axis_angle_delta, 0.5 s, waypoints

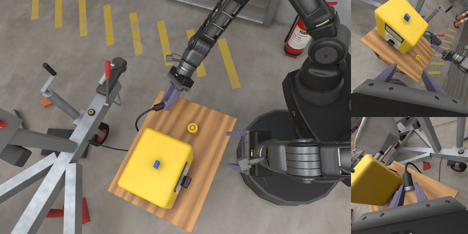R 620 -297 86, 71 38 -59, 16 -91 -39, 30. L 494 -4 249, 28 -42 -86, -37 -88 30, 81. Camera 652 126 963, -5 -38 -92, -93 35 -9

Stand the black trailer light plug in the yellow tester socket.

right position: -2.0 1.2 0.5; rotation: 0.23 -0.95 0.20 22.8; gripper: 0.0
left position: 4.0 -9.8 -4.1; rotation: -0.65 -0.57 -0.50 13.8; gripper: 7.6
